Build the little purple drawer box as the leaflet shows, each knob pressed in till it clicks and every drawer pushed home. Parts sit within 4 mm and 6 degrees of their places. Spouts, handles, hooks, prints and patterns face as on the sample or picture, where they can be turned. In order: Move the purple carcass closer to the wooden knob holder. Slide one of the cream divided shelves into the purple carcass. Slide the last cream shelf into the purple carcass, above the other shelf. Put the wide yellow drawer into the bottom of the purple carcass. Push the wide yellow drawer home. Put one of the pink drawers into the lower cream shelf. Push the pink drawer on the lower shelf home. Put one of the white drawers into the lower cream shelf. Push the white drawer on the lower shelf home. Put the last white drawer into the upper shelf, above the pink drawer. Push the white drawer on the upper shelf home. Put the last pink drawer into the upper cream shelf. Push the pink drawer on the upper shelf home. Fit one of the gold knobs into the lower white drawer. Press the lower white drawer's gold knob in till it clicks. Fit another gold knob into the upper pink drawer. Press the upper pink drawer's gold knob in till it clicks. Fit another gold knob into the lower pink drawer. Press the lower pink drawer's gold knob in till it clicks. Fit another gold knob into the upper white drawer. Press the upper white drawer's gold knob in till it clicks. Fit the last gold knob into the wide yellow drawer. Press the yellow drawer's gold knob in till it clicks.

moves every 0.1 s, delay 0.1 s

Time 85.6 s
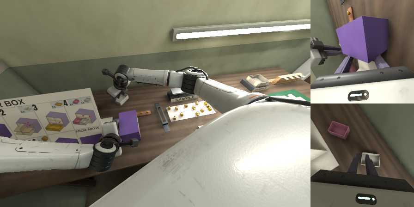C550 R438630366457587524549500587024e539567329 L455630316484570570516572432070e407539254

hold
hold
R500505500
R500510500501500500500
R500516500
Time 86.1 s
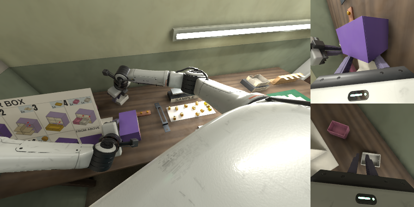C550 R438632366457587524549500587024e539568329 L455631316484570570516572432070e407539254

R499518500
R499514500
R500508500
hold
